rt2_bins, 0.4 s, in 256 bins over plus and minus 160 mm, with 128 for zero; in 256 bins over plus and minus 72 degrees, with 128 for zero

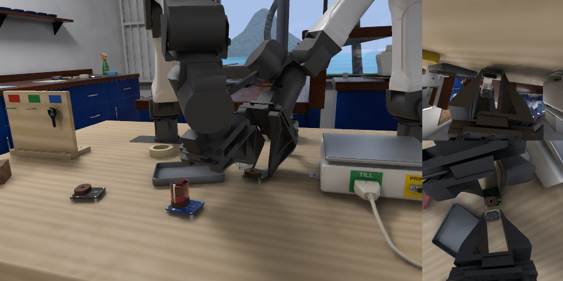R 330 -49 52, -39 21 -90, 46 89 1, 30. L 281 -21 13, 67 -33 -67, 45 89 1, 39. Camera 845 25 221, -94 -24 -26, -24 97 -3

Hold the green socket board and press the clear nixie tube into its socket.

0 124 130 124 127 129 128 187 128 128 128 128 128 128 157
